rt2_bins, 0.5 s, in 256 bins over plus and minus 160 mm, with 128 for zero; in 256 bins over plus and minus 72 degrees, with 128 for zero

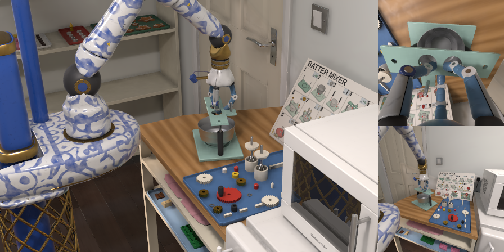R 506 -26 940, -2 -1 -100, 72 70 -2, 16, tips 0 -17 146, 11 6 146, -15 9 146. Base. Camera -266 -1564 1753, 35 82 -45, 91 -41 -4

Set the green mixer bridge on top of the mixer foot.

0 128 128 120 128 128 128 253 128 128 128 128 128 128 128 128 128 128 128 128
